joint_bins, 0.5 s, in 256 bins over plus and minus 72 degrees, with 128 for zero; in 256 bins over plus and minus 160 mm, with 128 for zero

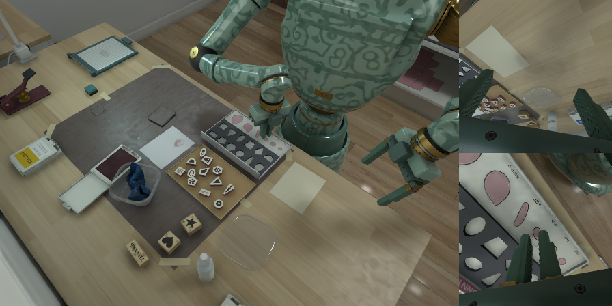R joints 45 32 -64 128 101 -140 81, 335 -115 33, 0 0 -100, -77 64 0, 10. L joints 81 61 -71 123 108 -85 24, 467 196 177, 21 -36 -91, 86 50 0, 100. Torso joints 271. Base. Camera 951 60 753, -54 -26 -80, -46 89 2

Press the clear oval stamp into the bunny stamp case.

122 126 129 125 118 131 121 16 128 128 128 128 128 128 128 232 128 128 128 128
